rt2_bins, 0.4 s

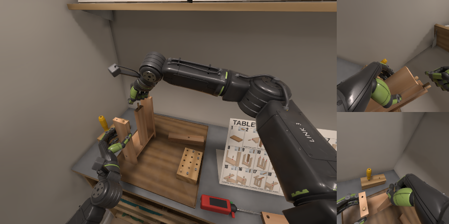R 579 15 311, -4 24 -97, 99 14 0, 0, tips 35 65 102, 21 42 64, 5 40 64, -9 37 59, -22 38 54. L 523 80 226, 80 -61 0, -61 -80 0, 53, tips 14 -12 124, 22 -80 125, 4 -81 125, -12 -81 122, -27 -76 109. Base. Head -13 38. Camera 107 -19 632, 77 -17 -61, -22 -98 0

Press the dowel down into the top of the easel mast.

0 128 128 126 128 128 128 255 128 128 128 128 128 128 128 128 128 128 128 128 128 128 128 128 128 128 128 128 128 152 128 128 128 128 128 128 128 128 128 128 128 128 128 128 128 128 128 128 128 128
